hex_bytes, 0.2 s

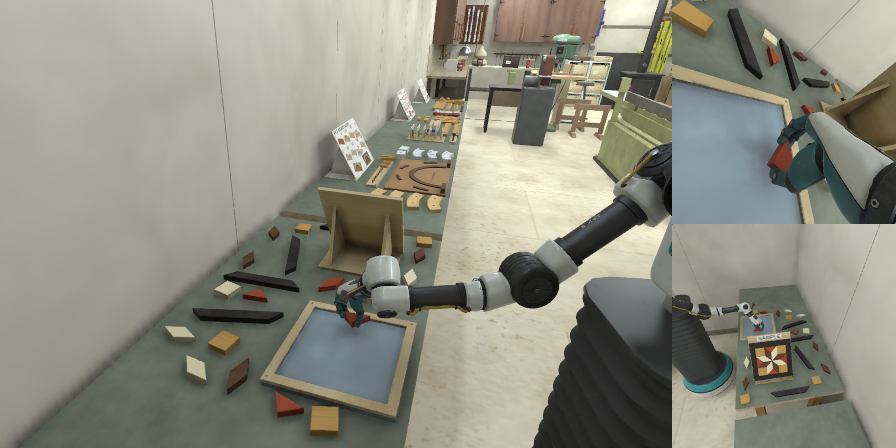R 50 688 856, 6 100 6, -62 -1 79, 39, tips 15 20 124, 24 72 125, 6 76 125, -11 43 56, -22 42 51. Base. Camera 745, 1 43 90, 100 -1 0

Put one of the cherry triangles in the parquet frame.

80D80489C80B7E881ABF9800800800800800800800800800800800800800800800800800800
